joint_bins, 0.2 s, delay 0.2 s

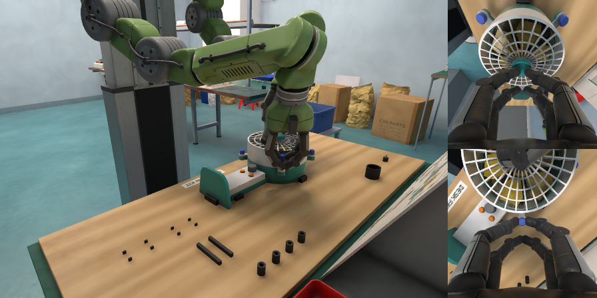R joints -19 16 31 55 141 138 105, 507 9 93, -18 18 -97, 70 71 0, 6, tips 18 -11 146, 18 11 146, -18 5 145, -18 -5 145. L joints -2 -33 72 68 157 132 -39, 429 79 141, 1 -42 -91, 100 1 1, 5, tips 18 10 147, 18 -11 146, -18 -10 146, -18 10 147. Torso joints 774. Base. Camera 853 -475 351, -70 61 -37, 67 75 -2

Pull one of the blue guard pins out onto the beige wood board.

129 129 129 127 127 129 125 0 128 128 128 128 128 128 128 128 128 128 128 128 128 128 128 128 128 128 128 8 128 128 128 128 128 128 128 128 128 128 128 128 128 128 128 128
